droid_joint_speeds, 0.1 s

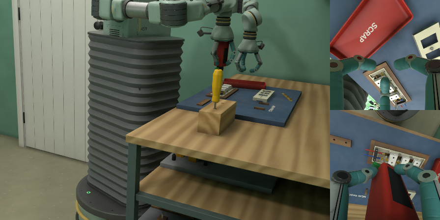R joints 89 0 -80 93 -131 120 138, 425 99 963, -1 5 -100, -7 100 5, 37, tips 0 -23 144, 25 12 146, -27 11 146. L joints 108 59 -117 118 -114 90 48, 425 312 902, 0 0 -100, 95 32 0, 34, tips 0 25 133, 22 -13 132, -22 -12 133. Torso joints 333. Base. Camera 1322 -1196 1180, -65 71 -27, 72 69 6

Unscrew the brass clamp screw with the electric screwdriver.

[0.08, 0.00, 0.04, 0.00, 0.05, 0.05, -0.01, 0.84, 0.000, 0.000, 0.000, 0.000, 0.000, 0.000, 0.000, 0.000, 0.000, 0.01, 0.01, 0.00, 0.02, -0.01, 0.00, 0.02, 0.76, 0.000, 0.000, 0.000, 0.000, 0.000, 0.000, 0.000, 0.000, 0.000, 0.000, 0.000, 0.000, 0.00]
